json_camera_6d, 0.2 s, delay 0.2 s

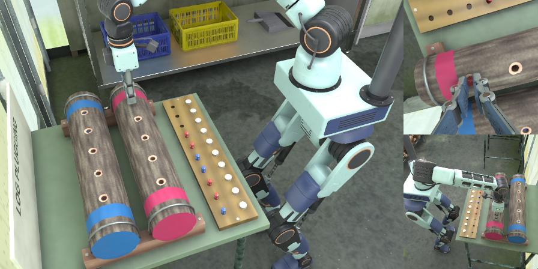R -210 -114 1144, 0 70 71, 34 67 -66, 11. Base. Camera 887, 0 -70 -71
{"arm": {"position": [-0.210, -0.114, 1.144], "rotation": [0.940, -0.242, 0.242, 0.342, 0.668, -0.661], "gripper": 0.011}, "base": [0.000, 0.000, 0.000]}

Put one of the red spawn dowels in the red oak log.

{"arm": {"position": [-0.210, -0.114, 1.143], "rotation": [0.940, -0.240, 0.244, 0.342, 0.669, -0.660], "gripper": 0.026}, "base": [0.000, 0.000, 0.000]}
